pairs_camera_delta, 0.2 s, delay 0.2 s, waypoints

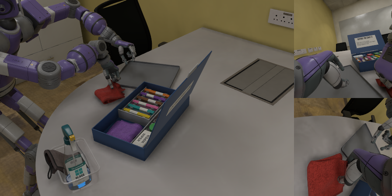R -172 -60 1540, 24 97 2, 32 -10 94, 12, tips 14 27 124, 15 66 125, 7 43 74, -10 40 66. L -94 -200 1631, 26 96 -7, -82 26 51, 17, tips 15 -24 124, 15 -70 125, 6 -43 74, -10 -40 66. Base. Camera 847, -4 -83 -56

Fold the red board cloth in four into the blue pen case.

R: position x=+3 y=+1 z=-1 rotation rx=+0.4 ry=+0.4 rz=-0.2 grip=-1 thumb thumb_x=+0 thumb_y=-1 thumb_z=+0 index index_x=+0 index_y=+0 index_z=+1 middle middle_x=+0 middle_y=+0 middle_z=+0 ring ring_x=+0 ring_y=+0 ring_z=+0 | L: position x=+0 y=+1 z=-1 grip=-1 thumb thumb_x=+0 thumb_y=-1 thumb_z=+0 index index_x=+0 index_y=+1 index_z=+0 middle middle_x=+0 middle_y=+0 middle_z=+0 ring ring_x=+0 ring_y=+0 ring_z=+0 | base forward=-1 left=+0 turn_left=+0.0
